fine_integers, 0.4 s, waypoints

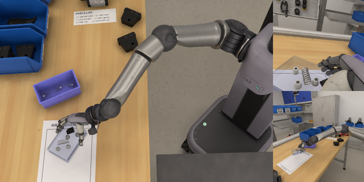R 730 -334 102, 63 11 -77, 25 -96 7, 81, tips 13 -7 104, 17 86 104, 3 86 105, -11 86 102. Camera 823 156 1278, -29 -34 -90, -70 72 -5
73003,-33389,10159,-29014,-4124,-10649,8060,1288,-745,10396,1738,8631,10438,304,8604,10511,-1066,8617,10192

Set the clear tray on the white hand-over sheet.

76213,-32661,4295,-28535,-5328,-10509,6584,1199,2231,10596,1711,6757,10701,331,7597,10599,-1057,8191,10288
